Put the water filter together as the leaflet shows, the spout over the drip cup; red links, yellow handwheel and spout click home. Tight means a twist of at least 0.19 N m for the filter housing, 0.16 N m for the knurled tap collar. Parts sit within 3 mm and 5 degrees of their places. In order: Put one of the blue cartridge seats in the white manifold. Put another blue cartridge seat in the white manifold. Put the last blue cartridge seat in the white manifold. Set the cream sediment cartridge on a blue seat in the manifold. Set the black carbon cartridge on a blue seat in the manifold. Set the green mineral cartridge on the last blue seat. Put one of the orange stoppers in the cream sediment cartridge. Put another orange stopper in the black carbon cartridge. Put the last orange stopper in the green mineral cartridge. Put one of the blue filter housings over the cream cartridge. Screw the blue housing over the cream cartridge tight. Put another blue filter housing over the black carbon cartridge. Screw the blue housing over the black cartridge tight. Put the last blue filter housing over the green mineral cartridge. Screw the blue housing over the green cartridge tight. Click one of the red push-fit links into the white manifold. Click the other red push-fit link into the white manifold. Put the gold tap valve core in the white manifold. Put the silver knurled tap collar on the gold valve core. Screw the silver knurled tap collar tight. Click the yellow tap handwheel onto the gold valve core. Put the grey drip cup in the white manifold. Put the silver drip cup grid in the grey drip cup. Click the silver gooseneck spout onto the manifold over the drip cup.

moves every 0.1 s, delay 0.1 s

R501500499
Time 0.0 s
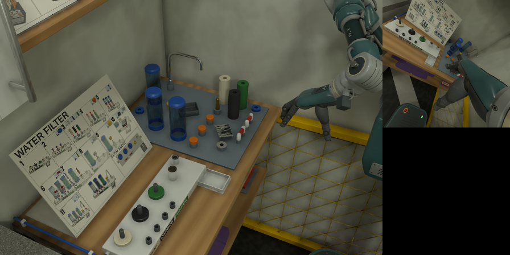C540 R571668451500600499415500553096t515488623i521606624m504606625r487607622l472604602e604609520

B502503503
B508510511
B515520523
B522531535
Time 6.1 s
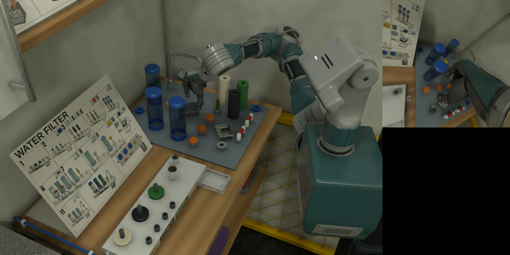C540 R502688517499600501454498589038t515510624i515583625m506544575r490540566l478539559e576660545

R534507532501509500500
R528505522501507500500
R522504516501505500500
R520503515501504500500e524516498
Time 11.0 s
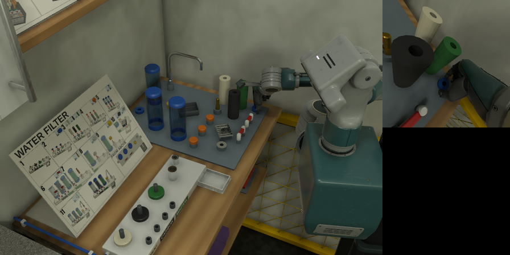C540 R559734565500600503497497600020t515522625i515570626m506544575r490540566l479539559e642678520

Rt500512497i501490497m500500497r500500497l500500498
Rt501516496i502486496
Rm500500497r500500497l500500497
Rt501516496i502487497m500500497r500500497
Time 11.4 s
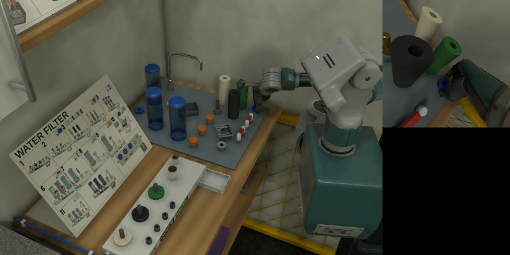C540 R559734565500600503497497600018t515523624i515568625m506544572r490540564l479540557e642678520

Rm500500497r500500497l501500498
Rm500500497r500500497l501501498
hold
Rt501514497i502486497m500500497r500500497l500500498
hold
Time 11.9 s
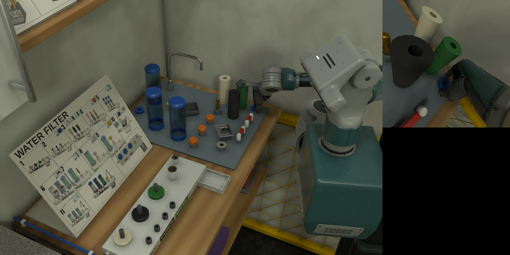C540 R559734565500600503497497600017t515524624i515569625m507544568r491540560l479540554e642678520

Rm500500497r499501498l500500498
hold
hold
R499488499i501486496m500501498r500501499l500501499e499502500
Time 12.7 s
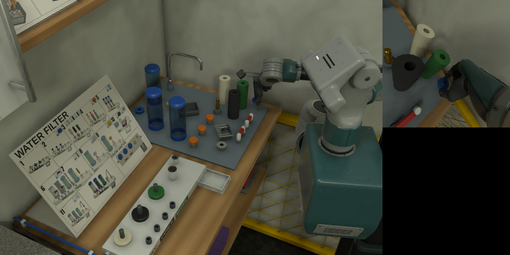C540 R559718565499600503497497600018t516524624i515569625m507545563r490542556l478541551e642678520

R495445496501499499500e489495511
R487448490500497499500
R478454482500495499500e480487520
R468468474500493500500
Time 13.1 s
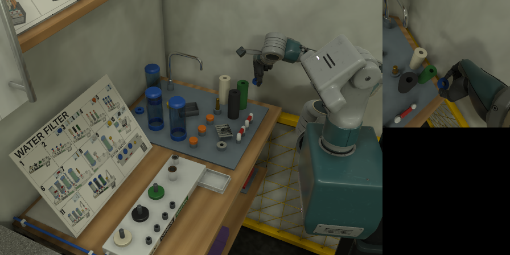C540 R554697561500600504493496600018t516524624i515568625m507545563r490543556l478541551e636674526

R460482468500491500500
R456495465500490499500
R456502463500490499500
R456505462500489500500e464484518
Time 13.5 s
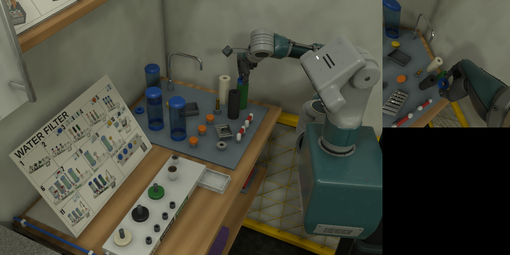C540 R537693547500600504479496598018t516524624i515568625m507545563r490543556l478541551e620671537

R457506462500489500500
R458506462499489500500
R458505462499490501500
R459505461500490500500
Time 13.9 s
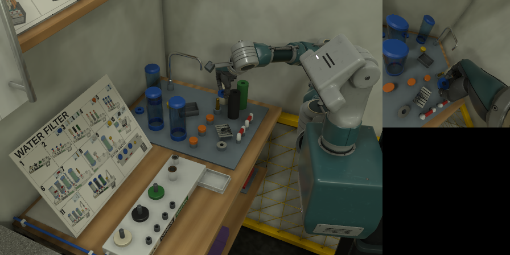C540 R519695532499600503464497593018t516524624i515568625m507545563r490543556l478541551e600667544

R460506459500489500500
R462506459500489500500
R463505459500489501500
R463504458500489501500
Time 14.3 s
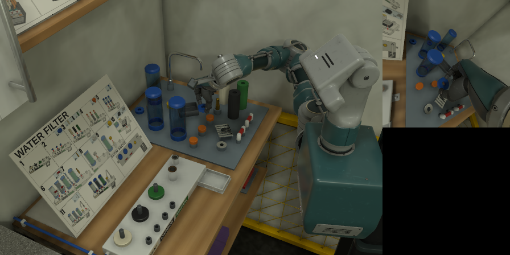C540 R504698517499600504452496588018t516524624i515568625m507545563r490543556l478541551e581669546

R464505456499489500500e446504492
R466506455500489500500e448502488
R467505455500489501500t499514497e451498485
R468505454500490501500
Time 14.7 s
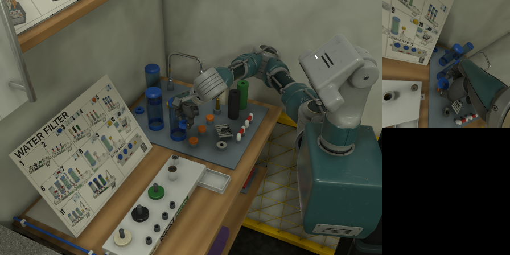C540 R487701496498600503437497578018t516524624i515568625m507545563r490543556l478541551e552671540

R470505453500490500500
R471506451500489500500
R473505451500489501500
R475505450499489501500
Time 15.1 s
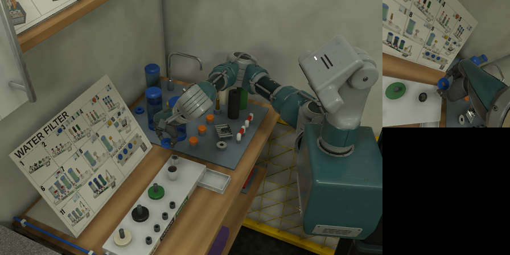C540 R474703476498600503426497567018t515524624i515568625m507545563r490543556l478541551e532673530

R477505449499489500500
R478505448500489500500
R479505447500490501500
R481505447500490501500
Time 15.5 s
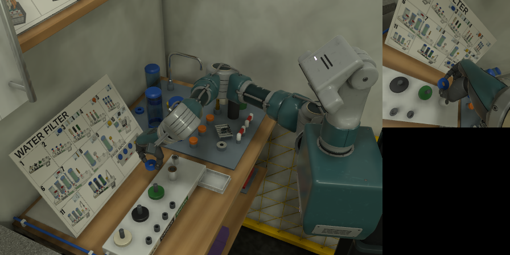C540 R465705454498600502416497555018t515524624i515568625m507545563r490543556l478541551e516675515

R481505447500490501500
R481505447500490501500
R481506447500489500500
R481505448499489500500
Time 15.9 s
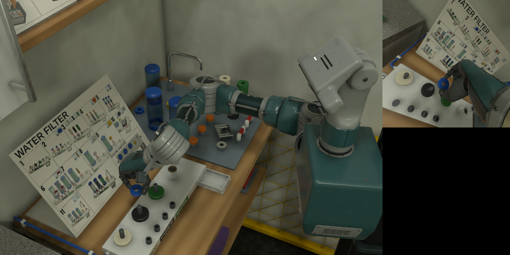C540 R456708432498600502409497542018t515524624i515568625m507545563r490543556l478541551e506676498

R482505451499490501500
R486509461500493501500
R491514473500495501500t501515497
R496514486
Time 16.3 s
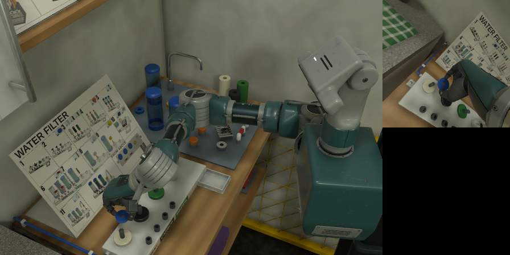C540 R450712416497600502405497531018t515524624i515568625m507545563r490543556l478541551e500678486

R499512495
R500507500
hold
hold
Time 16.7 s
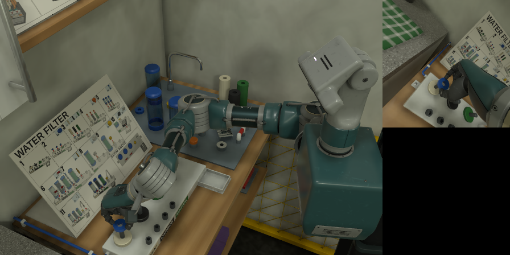C540 R449715415497600501405497531018t515524624i515568625m507545563r490543556l478541551e500680485

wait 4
R502499498
hold
hold
hold
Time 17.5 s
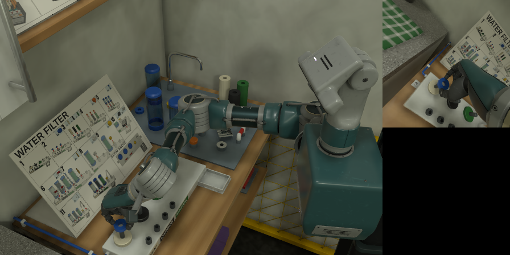C540 R450715414497600501405496531018t515524624i515568625m507545563r490543556l478541551e501680485

R502504498
R502508496
R501510496
R500510498
R501513499
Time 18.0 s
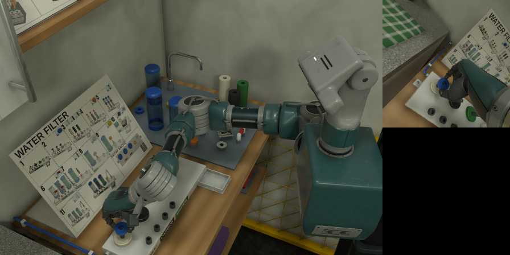C540 R450718414497600501405497531018t515524624i515568625m507545563r490543556l478541551e501681484

R501517499
R501515499
R501510499
R501505499
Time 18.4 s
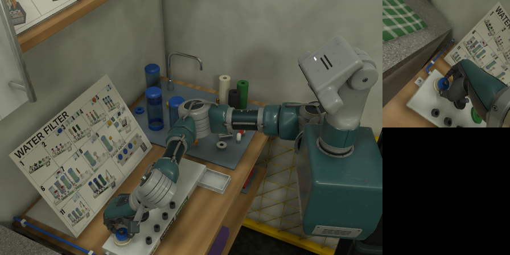C540 R450725414497600501405496531018t515524624i515569625m507545563r490543556l478541551e501685485

hold
R501500499
hold
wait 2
Re499491502
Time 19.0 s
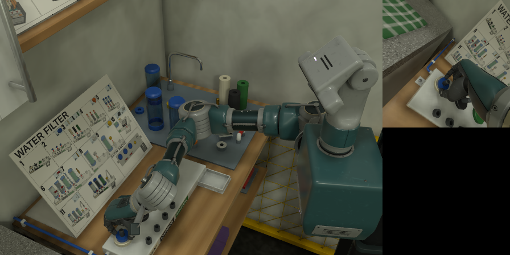C540 R450725414497600501405497531018t515524624i515569625m507545563r490543556l478541551e501686485

Re497478501
Re497467503
Re498467502
R501500499
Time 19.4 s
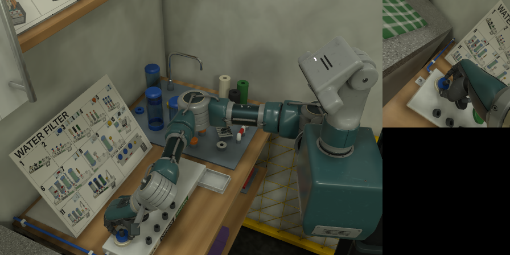C540 R450725414496600501405496531018t515524624i515569625m507545563r490543556l478541551e500678485

hold
hold
hold
R501500499500501500500t501508498i501492498
R501500499500502500500t500501500i500499500
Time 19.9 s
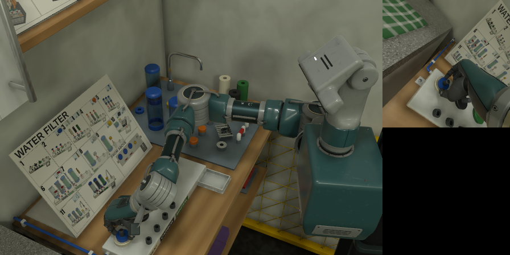C540 R450725414497600501405496531018t515524624i515569625m507545563r490543556l478541551e500673485

Rt500499500i500501500
R501498499t500498500i500501500
R501488499t500498500i500502500
R501477501t500497500i500502500
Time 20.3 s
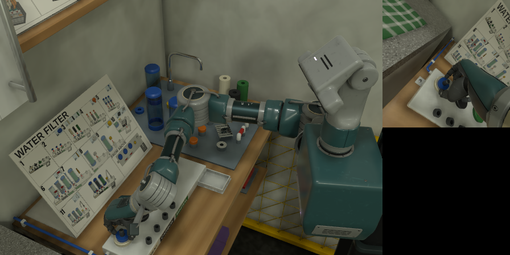C540 R450725414497600501405497532021t515522625i515571625m507545563r490543556l478541551e500673485

R503471514501499500500t500493500i500507500m500499504r500498502l500499502
R505471529502499499500m500498507r500497504l500498505
R506474541502500499500m500499508r500498506l500499504e514483533
R506476548502502499500m500500506
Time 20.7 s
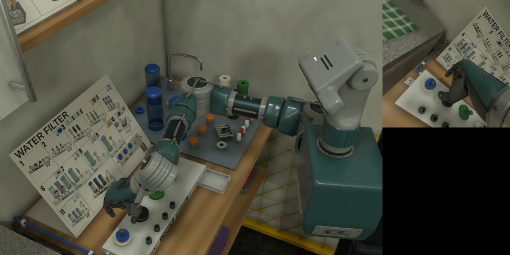C540 R451712424497600503405497532030t515516625i515578625m507543569r490540560l478540555e504666494

R506477551503502499500m500501504r500500502l500500502
R506477550503502499500m500500503r500500502
R504476550503502499500r500500502
R503476550503502499500r500500502l501500502e526489533
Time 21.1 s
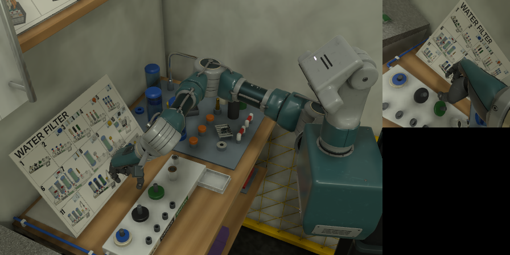C540 R453703447499600506406497534031t515515624i515578625m507543574r490540563l478540557e513662510

R503477550503502499500r500500502e526489529
R502477550502502499500r500500502e527490527
R500476551502502499500l500500501
R499476551503502499500
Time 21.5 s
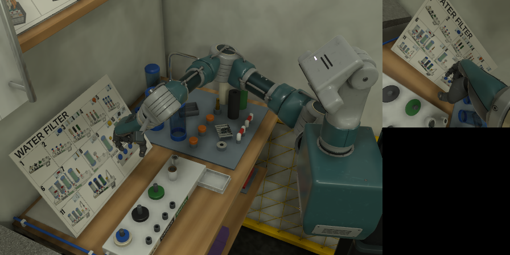C540 R453693469500600509407497537031t515515624i515578625m507543574r490540566l479540559e524658522

R498476550503502499500
R496476550503503499500
R494476550503502499500
R492477550503502499500e516494510
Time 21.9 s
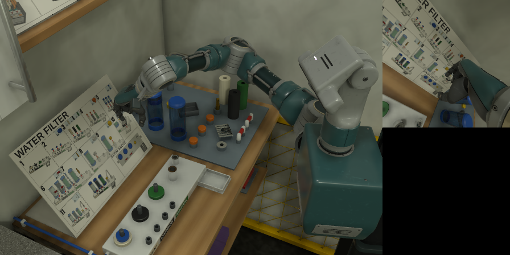C540 R452684488502599513408497540031t515515624i515578625m507543574r490540566l479540559e531657528

R490476550503502499500e513492507
R488476549503502500500
R487477548503502500500
R486479549503503499500
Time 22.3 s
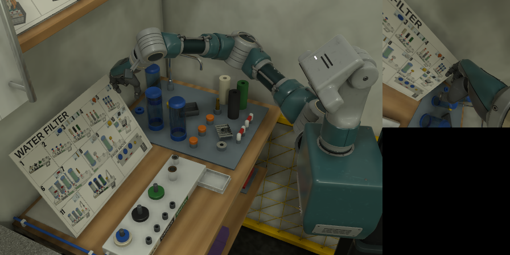C540 R446674512505599516409497542031t515515624i515578625m507543574r490540566l479540559e536653531

R486485550
R486497548503502500500
R489520540503502500500e500507502
R492539528e504514506
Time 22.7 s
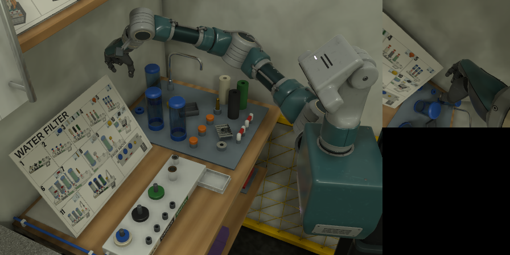C540 R440673532507598519411497545031t515515624i515578625m507543574r490540566l479540559e536654530

R497551514e507522509
R500556504e508523509
R501557499
R501556498
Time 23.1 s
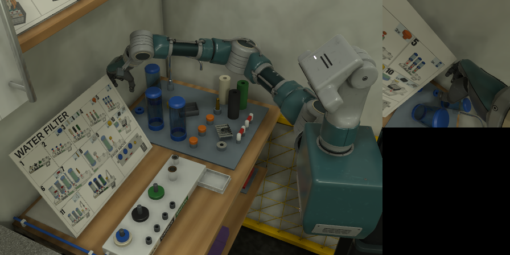C540 R439696537507598520411497545031t515515624i515578625m507543574r490540566l479540559e539662534

R501556498
R501554499
R501546499e500515501
R501537498e500510500
